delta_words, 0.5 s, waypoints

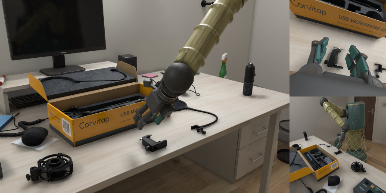R 12 396 943, -37 77 52, 82 0 58, 63. Camera 496, 0 32 95, 100 0 0

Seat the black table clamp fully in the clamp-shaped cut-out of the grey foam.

R down 20 near 5 close 27
